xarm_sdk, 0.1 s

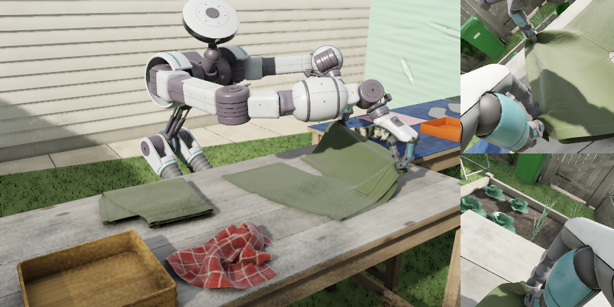R 1023 20 898, 5 14 -99, 97 -24 2, 0, tips 22 37 153, 29 58 153, 5 56 153. L 685 220 951, 2 9 -100, -94 35 1, 0, tips 24 -64 148, 30 -83 153, 7 -51 149. Base. Camera 1473 -1286 1383, -65 69 -33, 73 68 -2
right.set_servo_cartesian([1022.8, 19.9, 897.8, 179.0, -8.5, 76.2])
right.set_gripper_position(0)
right.move_thumb(21.7, 37.2, 152.7)
right.move_index(28.8, 57.5, 153.1)
right.move_middle(5.1, 56.2, 152.6)
left.set_servo_cartesian([685.3, 220.1, 950.9, 179.4, 5.6, -110.7])
left.set_gripper_position(0)
left.move_thumb(24.2, -63.6, 148.3)
left.move_index(29.6, -82.9, 153.4)
left.move_middle(6.8, -51.0, 149.3)
base.move(0.0, 0.0, 0.0)

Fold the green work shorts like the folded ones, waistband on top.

right.set_servo_cartesian([1019.2, 5.9, 912.9, 179.1, -10.5, 76.2])
right.move_thumb(24.7, 66.8, 142.6)
right.move_index(28.6, 40.1, 144.7)
right.move_middle(6.5, 50.4, 149.3)
left.set_servo_cartesian([679.9, 196.1, 976.9, 179.2, 7.1, -110.7])
left.move_thumb(25.4, -77.7, 140.8)
left.move_index(29.9, -69.1, 149.9)
left.move_middle(6.7, -50.8, 149.4)
